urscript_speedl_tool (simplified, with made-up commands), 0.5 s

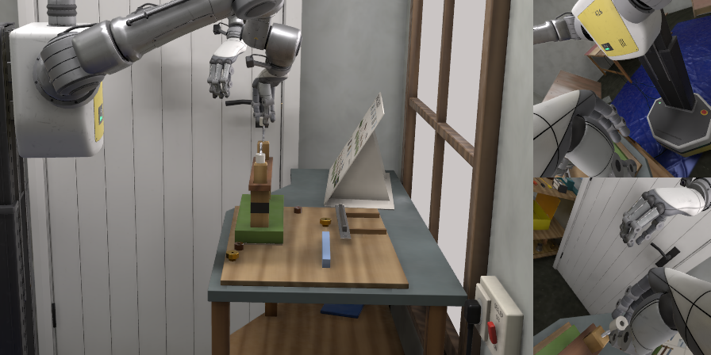R -2 352 2002, 2 100 1, -32 -1 95, 14, tips 16 35 134, 25 65 136, 7 65 135, -11 59 132. L -117 305 2157, 1 100 0, 41 0 91, 33, tips 15 -26 134, 25 -75 135, 6 -76 135, -11 -76 131. Camera 609, 0 25 97, 100 -1 0

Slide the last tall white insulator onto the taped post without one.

right: speedl(in_tool([0.000, -0.001, 0.072, 0.00, 0.00, 0.00]), a=5)
right: rq_move(255)
right: set_thumb([0.000, 0.000, 0.000])
right: set_index([0.000, 0.000, 0.000])
right: set_middle([0.000, 0.000, 0.000])
right: set_ring([0.000, 0.000, 0.000])
left: speedl(in_tool([0.000, 0.000, 0.000, 0.00, 0.00, 0.00]), a=5)
left: rq_move(173)
left: set_thumb([0.000, 0.000, 0.000])
left: set_index([0.000, 0.000, 0.000])
left: set_middle([0.000, 0.000, 0.000])
left: set_ring([0.000, 0.000, 0.000])
